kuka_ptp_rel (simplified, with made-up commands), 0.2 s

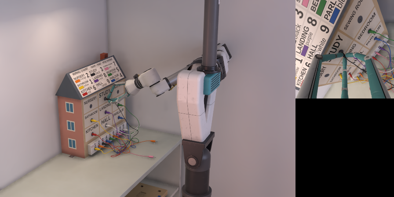R joints 77 83 -107 122 5 -41 -91, 630 -398 265, 84 -4 -54, -54 2 -84, 8, tips 0 -13 200, 8 5 199, -9 5 200. Torso joints 522. Base. Camera -472 1439 1011, 41 -85 -33, -90 -43 -1

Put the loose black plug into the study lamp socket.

PTP_REL {A1 0.12, A2 -0.22, A3 0.10, A4 -0.22, A5 0.37, A6 0.00, A7 -0.24}
GRIP(0.0)
SET_index({index_x -2.0, index_y -1.0, index_z 0.0})
SET_middle({middle_x 2.3, middle_y -1.3, middle_z 0.0})
